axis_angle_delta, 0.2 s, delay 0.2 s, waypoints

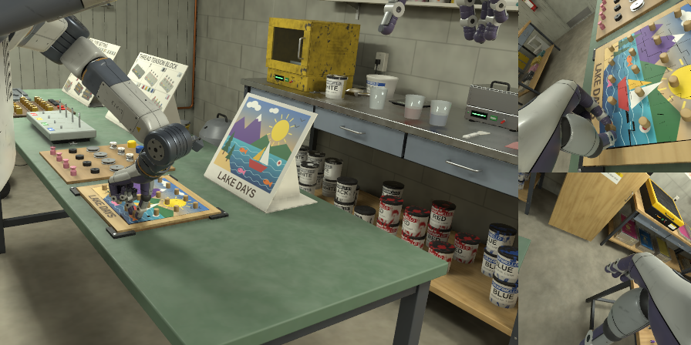R 607 -14 469, 0 0 -100, 100 0 0, 96, tips 15 -12 123, 21 106 124, 4 106 125, -13 107 122, -28 104 102. L 282 506 30, -3 10 -99, 62 -78 -10, 1, tips 15 -35 124, 16 -58 125, 7 -44 65, -10 -42 58, -22 -41 53. Camera 247 -568 478, 27 91 -31, 96 -26 7

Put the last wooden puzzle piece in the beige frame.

right position: 0.0 0.1 0.0
left position: 0.0 0.0 -0.2; rotation: -0.83 -0.56 -0.06 0.6; gripper: 0.0; thumb: 0.1 -1.1 -0.3; index: 0.2 1.0 -0.4; middle: 0.0 -0.1 -0.2; ring: 0.0 -0.1 -0.2; little: 0.0 0.0 -0.1
